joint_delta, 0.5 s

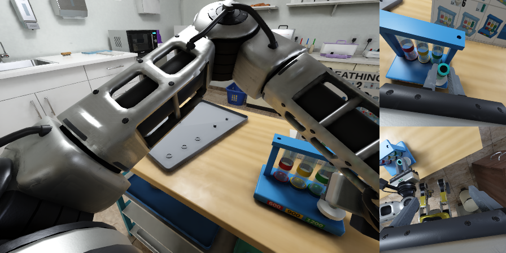R joints 155 35 -119 91 -40 104 -132, 360 -181 337, 0 0 -100, 1 -100 0, 110. L joints 115 3 -110 111 -115 90 123, 454 -4 108, 74 20 -64, 25 -97 0, 22. Torso joints 283. Base. Head 46 32. Camera 103 64 378, 60 61 -53, 71 -70 0

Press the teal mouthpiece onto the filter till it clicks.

R499499500498500500499500 L486496487502484497514490 B500500500
